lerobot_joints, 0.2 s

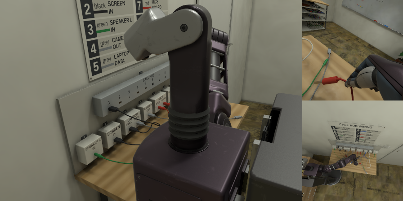R joints -20 130 -37 90 -71 70 -14, 234 -615 964, 6 -31 -95, -98 -17 0, 0, tips 14 34 106, 14 41 105, 5 38 53, -8 37 47, -18 35 43. Torso joints 621. Base. Camera -82 302 1422, 51 -76 -40, -84 -54 -5
{"j1.pos": -20.1, "j2.pos": 130.2, "j3.pos": -36.8, "j4.pos": 90.4, "j5.pos": -70.5, "j6.pos": 69.6, "j7.pos": -14.2, "grip.pos": 0, "thumb_x.pos": 13.9, "thumb_y.pos": 33.6, "thumb_z.pos": 106.1, "index_x.pos": 14.3, "index_y.pos": 41.2, "index_z.pos": 104.9, "middle_x.pos": 5.3, "middle_y.pos": 37.9, "middle_z.pos": 52.7, "ring_x.pos": -8.4, "ring_y.pos": 36.6, "ring_z.pos": 46.7, "little_x.pos": -18.2, "little_y.pos": 34.7, "little_z.pos": 43.0, "t1.pos": 620.9, "forward.pos": 0.0, "left.pos": 0.0, "turn_left.pos": 0.0}

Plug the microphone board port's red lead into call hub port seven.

{"j1.pos": -20.1, "j2.pos": 130.2, "j3.pos": -36.8, "j4.pos": 90.4, "j5.pos": -70.6, "j6.pos": 69.5, "j7.pos": -14.2, "grip.pos": 0, "thumb_x.pos": 13.8, "thumb_y.pos": 49.6, "thumb_z.pos": 100.8, "index_x.pos": 17.0, "index_y.pos": 29.3, "index_z.pos": 100.2, "middle_x.pos": 5.3, "middle_y.pos": 37.9, "middle_z.pos": 52.6, "ring_x.pos": -8.5, "ring_y.pos": 36.9, "ring_z.pos": 46.3, "little_x.pos": -17.6, "little_y.pos": 33.9, "little_z.pos": 43.7, "t1.pos": 620.9, "forward.pos": 0.0, "left.pos": -0.2, "turn_left.pos": 0.0}
